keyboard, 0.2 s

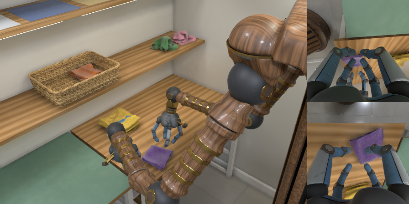R 38 1106 1279, -17 97 -17, -99 -17 -1, 67, tips 0 -43 179, 44 0 179, 0 43 179, -43 0 178. L -157 1057 1070, 9 94 33, -100 9 0, 28, tips 0 24 179, 24 0 179, 0 -24 179, -24 0 179. Base. Camera 1196, -2 55 83, 100 3 0

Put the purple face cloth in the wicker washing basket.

R> a3 q4
